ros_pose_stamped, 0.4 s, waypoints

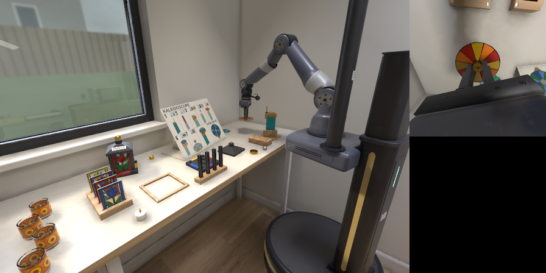R 582 65 122, 0 0 -100, -59 81 0, 21. Base. Camera -453 940 451, 84 -44 -33, -48 -88 -5
pose: {position: {x: 0.5819, y: 0.0652, z: 0.1217}, orientation: {x: -0.311, y: 0.951, z: 0.000, w: 0.002}}
gripper: {position: 0.0212}
base: {forward: 0.0000, left: 0.0000, turn_left: 0.000}

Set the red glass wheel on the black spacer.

pose: {position: {x: 0.5500, y: 0.0484, z: 0.2317}, orientation: {x: -0.259, y: 0.966, z: -0.001, w: 0.003}}
gripper: {position: 0.0014}
base: {forward: 0.0000, left: -0.0007, turn_left: 0.000}
